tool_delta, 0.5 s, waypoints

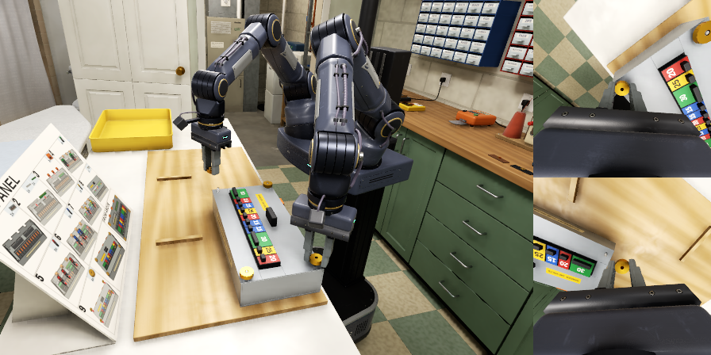R -128 399 824, 0 100 1, -74 -1 67, 24. L 125 435 518, 0 100 0, -91 0 42, 25. Base. Camera 532, 3 45 89, 100 -6 0

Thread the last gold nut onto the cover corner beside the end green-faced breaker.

R507464522501501472476 L500500500500500500475 B500500500
